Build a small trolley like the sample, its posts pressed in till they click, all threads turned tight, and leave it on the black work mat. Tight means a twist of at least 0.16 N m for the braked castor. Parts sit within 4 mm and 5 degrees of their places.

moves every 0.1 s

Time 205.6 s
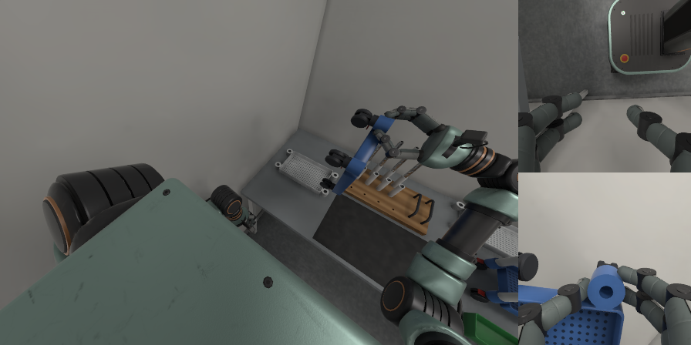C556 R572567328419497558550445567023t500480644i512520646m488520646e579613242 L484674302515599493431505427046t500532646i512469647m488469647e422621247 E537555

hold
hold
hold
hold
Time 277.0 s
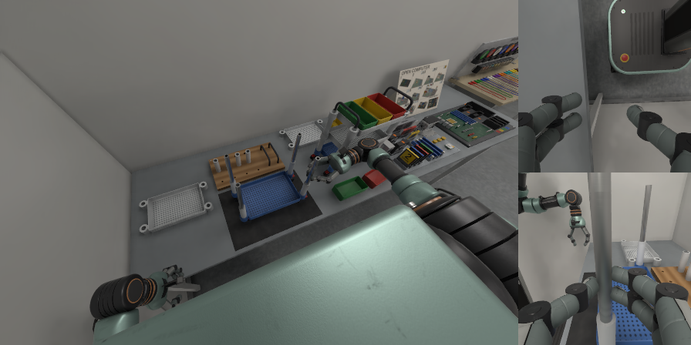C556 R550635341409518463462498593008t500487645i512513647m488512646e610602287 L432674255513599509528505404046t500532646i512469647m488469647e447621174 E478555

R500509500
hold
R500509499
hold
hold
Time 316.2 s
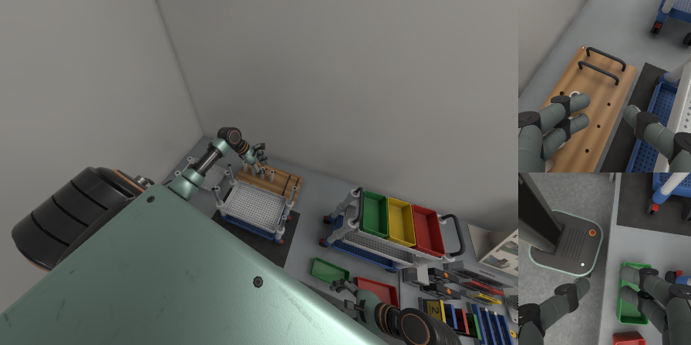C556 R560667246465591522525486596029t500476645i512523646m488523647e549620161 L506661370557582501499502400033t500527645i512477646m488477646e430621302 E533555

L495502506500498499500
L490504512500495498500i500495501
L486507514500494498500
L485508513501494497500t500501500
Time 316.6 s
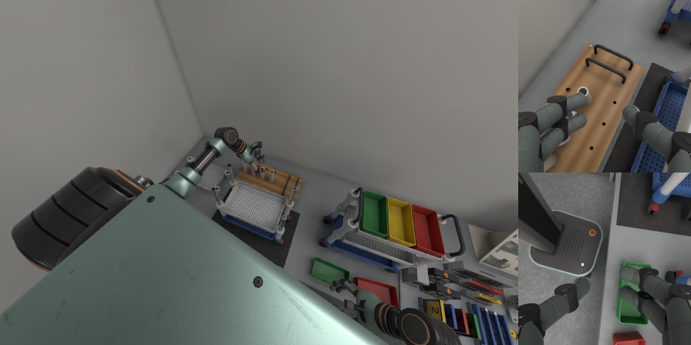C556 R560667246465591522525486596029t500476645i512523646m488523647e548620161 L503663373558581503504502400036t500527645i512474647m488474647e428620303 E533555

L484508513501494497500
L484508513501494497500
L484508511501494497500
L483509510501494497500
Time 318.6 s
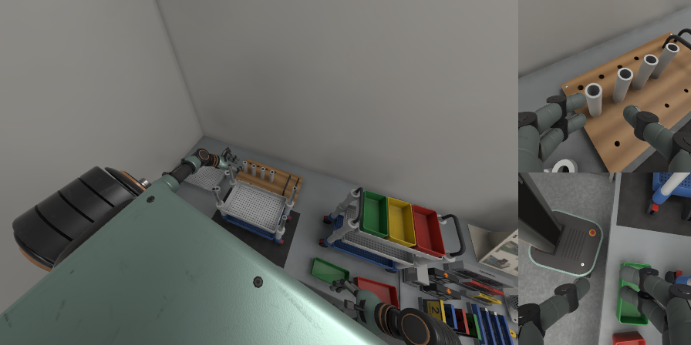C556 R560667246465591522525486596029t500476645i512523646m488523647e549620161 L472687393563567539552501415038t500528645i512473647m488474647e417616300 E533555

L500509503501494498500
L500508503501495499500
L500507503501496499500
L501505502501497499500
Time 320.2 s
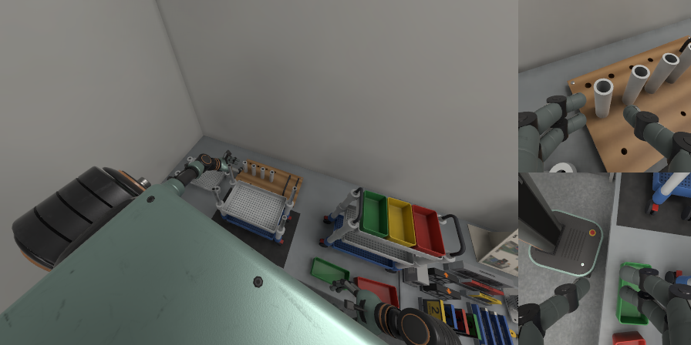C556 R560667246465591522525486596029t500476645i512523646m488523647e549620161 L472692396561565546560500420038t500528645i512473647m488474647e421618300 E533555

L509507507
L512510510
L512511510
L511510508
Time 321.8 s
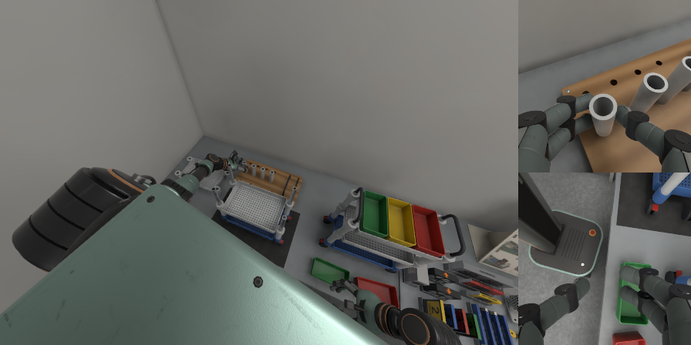C556 R560667246465591522525486596029t500476645i512523646m488523647e549620161 L479699402561565546560500420019t500518645i512483646m488482646e434619308 E533555

Lt500491497i500506498m500508498
Lt500482493i500513495m500514495
Lt500481491i500515494m500516494
Lt500481492i500515495m500517494
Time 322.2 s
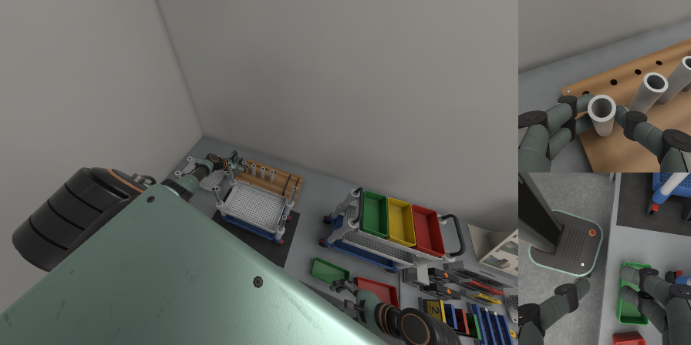C556 R560667246465591522525486596029t500476645i512523646m488523647e549620161 L479699402561565546560500420016t500516644i512484646m488482646e434619308 E533555

Lt500487495i500510497m500513496
Lt500488496i500509497
hold
L500497499m500512496
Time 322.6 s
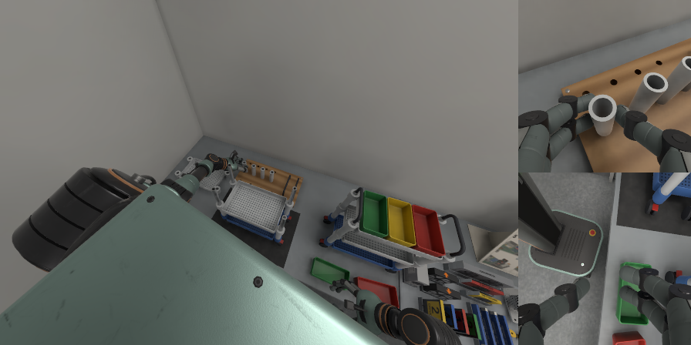C556 R560667246465591522525486596029t500476645i512523646m488523647e549620161 L479699402561565546560500420016t500517645i512484646m488483646e434619308 E533555

L500488499
L499476498500501500500
L497462495500504501500
L495453490500507502500
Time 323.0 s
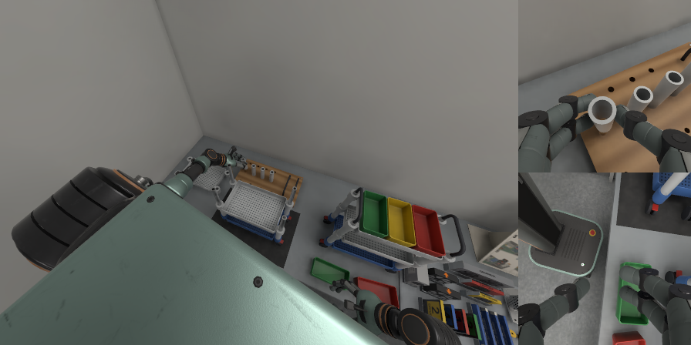C556 R560667246465591522525486596029t500476645i512523646m488523647e548620161 L478690401562565544558501419016t500516645i512485646m488482646e427618304 E533555

L500447485500510502500t500486494i500509497m500513495
L508446481499511502500t500484493i500511496m500515494
L517449478499511502500t500482492i500512496m500517494
L523451476500511502500t500482491i500513495m500517493
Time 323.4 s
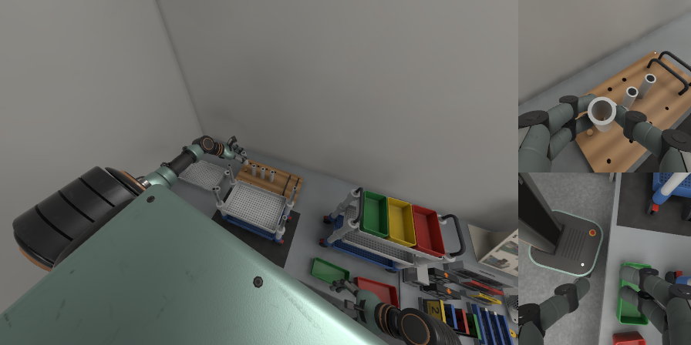C556 R560667246465591522525486596029t500476645i512523646m488523647e549620161 L481670394565568535546502411015t500516645i512485646m488482646e413613302 E533555

L529455474500511501500t500481491i500513495m500518493
L532458473500510500500
L535461472500510499500t500484493i500511496m500517494
L535465471500510499500t500487495i500509497m500515495
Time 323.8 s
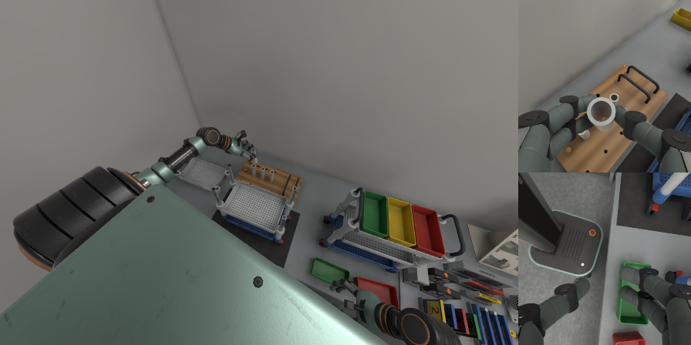C556 R560667246465591522525486596029t500476645i512523646m488523647e549620161 L495651382569568524531502405015t500516644i512485646m488482646e409610302 E533555

L538466470501510499500t500488495i500508497m500514495
L539468469501509500500
L538470468501509499500
L539470466501509499500
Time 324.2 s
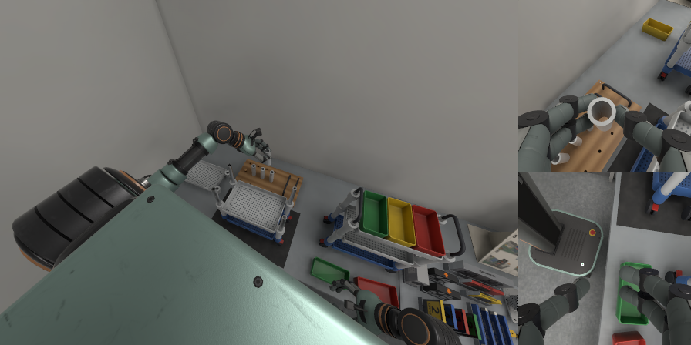C556 R560667246465591522525486596029t500476645i512523646m488523647e549620161 L509640371571568518521504402015t500516645i512485646m488482647e416615302 E533555

L538471465501509499500
L537472464501508499500
L537473463501508498500
L536474462501509498500
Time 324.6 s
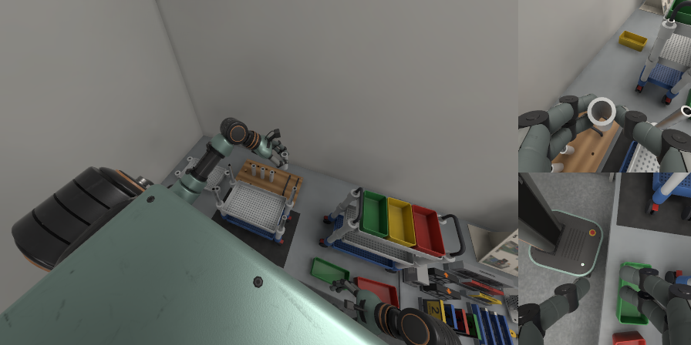C556 R560667246465591522525486596029t500476645i512523646m488523647e549620161 L526627354574566509508505400015t500516645i512485646m488482647e431623298 E533555

L534475459501510499500
L530476458501510500500
L525479456500510500500
L518485458500510501500
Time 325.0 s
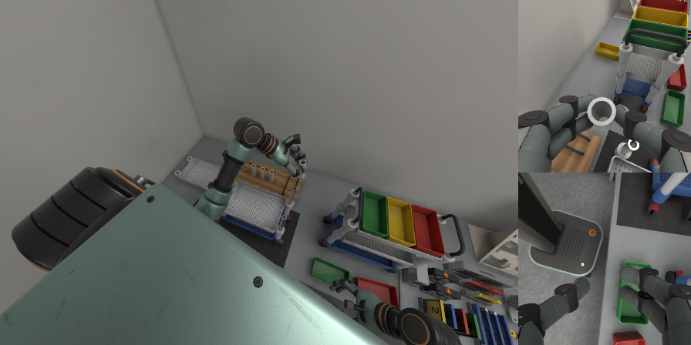C556 R560667246465591522525486596029t500476645i512523646m488523647e548620161 L538619337575566500494506400015t500516645i512485646m488482647e454629289 E533555

L508493464500509502500
L500499472500507503500
L496502485499504502500
hold
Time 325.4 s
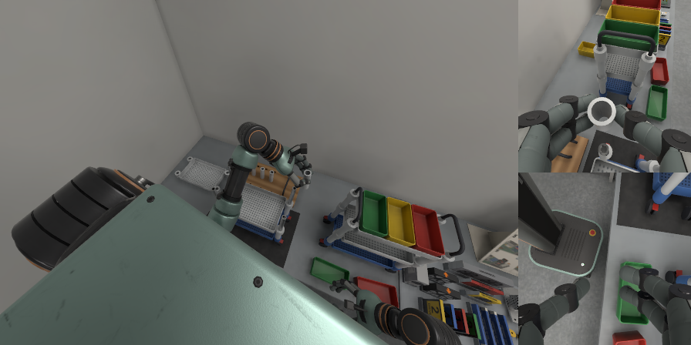C556 R560667247464591522525486596029t500476645i512523646m488523647e548620162 L539618328573568493486506401015t500516645i512485646m488482647e465630280 E533555

hold
hold
hold
hold
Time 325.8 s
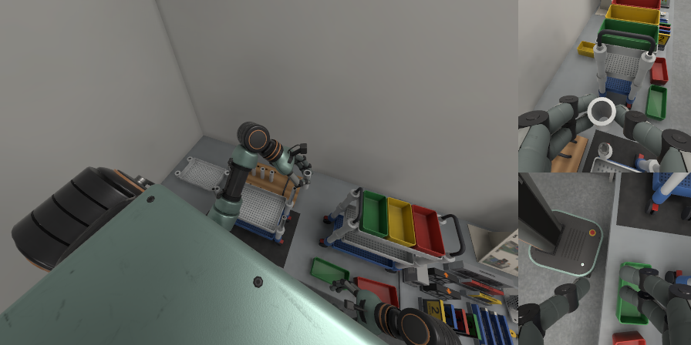C556 R560667246465591522525486596029t500476645i512523646m488523647e548620161 L539619328573568493486505401015t500516645i512485646m488482647e465630280 E533555

L492502500501500504500
L485505501502500508500
L483507501502500508500
L487509501501500506500
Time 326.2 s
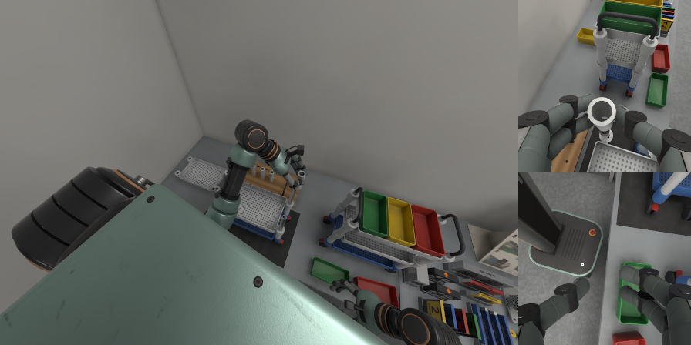C556 R560667247464591522525486596029t500476645i512523646m488523647e548620161 L534621328566575494485506401015t500516645i512485646m488482647e463630282 E533555

L493506500500500504500
hold
L499499499
hold
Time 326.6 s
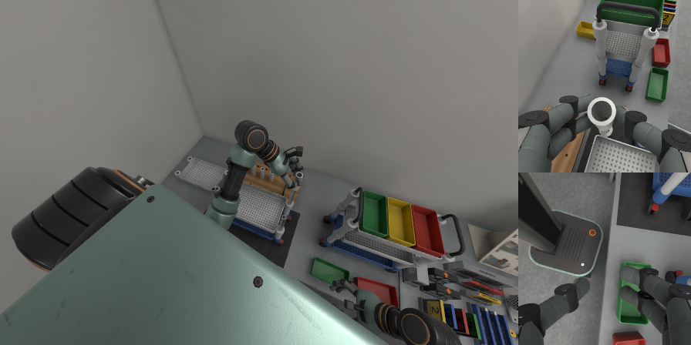C556 R560667247465591522525486596029t500476645i512523646m488523647e548620161 L532622329564576494485505401015t500516645i512485646m488482647e463630282 E533555

L499500499
L499501499
L499504499
L499505499
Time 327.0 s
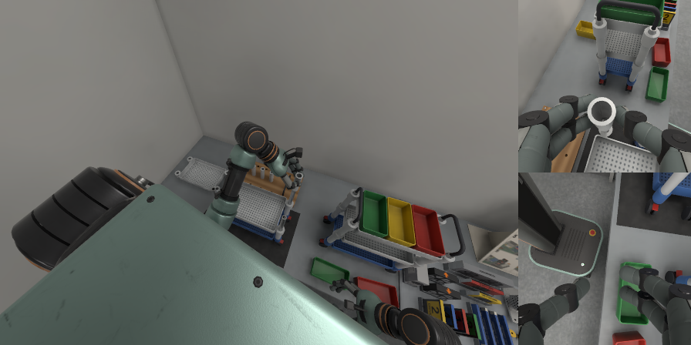C556 R560667247465591522525486596029t500476645i512523646m488523647e548620161 L533624329564576494485505401015t500516645i512485646m488482647e462630281 E533555

L499505500
L499505500
L499504499
L499502499
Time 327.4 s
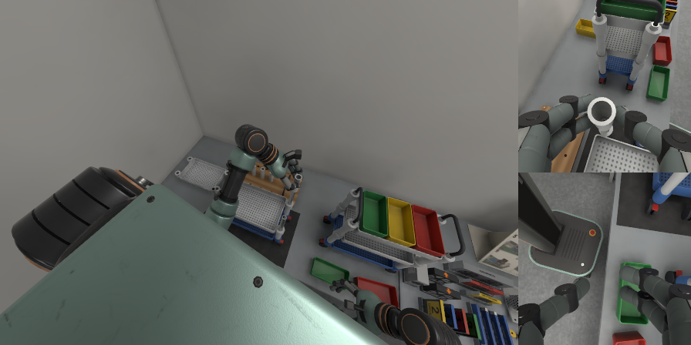C556 R560667247465591522525486596029t500476645i512523646m488523647e548620161 L532626329564576494485505401015t500516645i512485646m488482647e461631280 E533555

Li500507498m500515494
hold
hold
hold
hold
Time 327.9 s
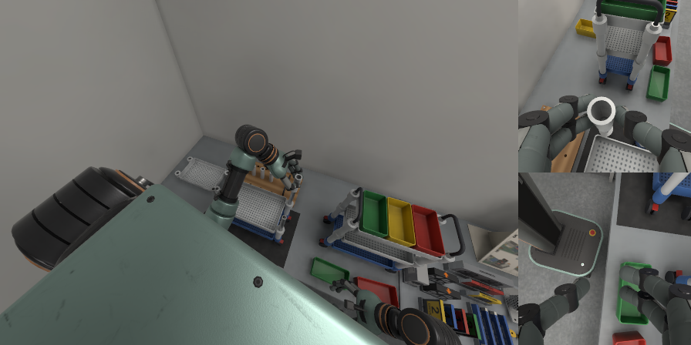C556 R560667247465591522525486596029t500476645i512523646m488523647e548620161 L532626329564576494485505401015t500516645i512485646m488482646e461631280 E533555

L498500499
hold
hold
hold
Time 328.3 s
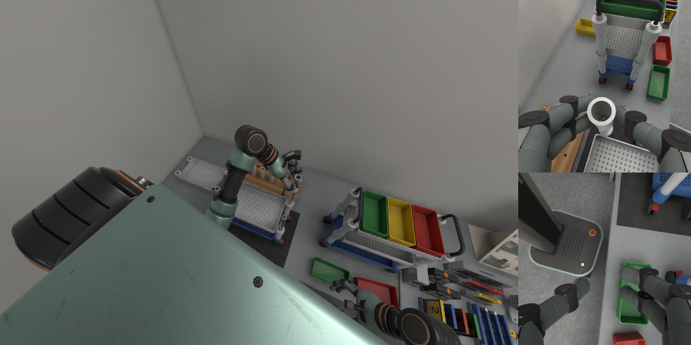C556 R560667247465591522525486596029t500476645i512523646m488523647e548620161 L532626329565576494485505401015t500516645i512485646m488482646e461631280 E533555

L499509499
L499519499
L499527499
L499528499
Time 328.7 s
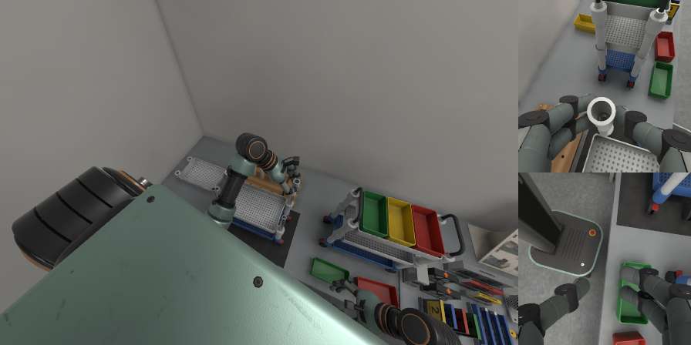C556 R560667247465591522525486596029t500476645i512523646m488523647e548620161 L532634329564576494485505401015t500516645i512485646m488482646e458631276 E533555

L499529499
L499529499
L499530500
L499529500
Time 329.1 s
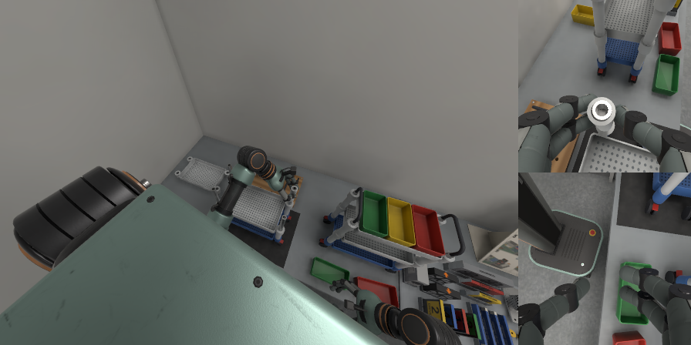C556 R560667247465591522525486596029t500476645i512523646m488523647e548620161 L532647329565576494485505401015t500516645i512485646m488482646e455632271 E533555

L500527499
L500522499
L499512499
hold
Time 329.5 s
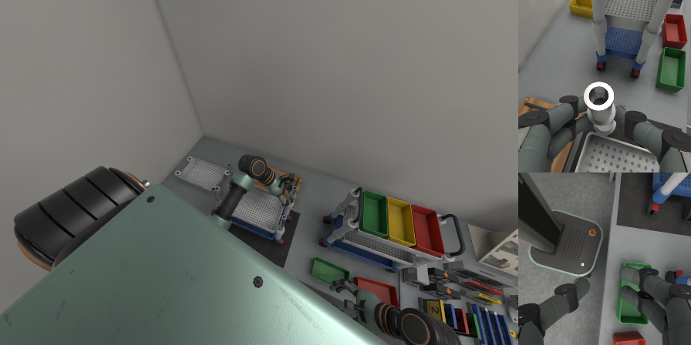C556 R560667247465591522525486596029t500476645i512523646m488523647e548620161 L532655329565576494485505401015t500516645i512485646m488482646e453632268 E533555

hold
hold
Lt500494498i500504499m500508497
Lt500501500i500501500m500501500
Lt500501500i500498500m500498500
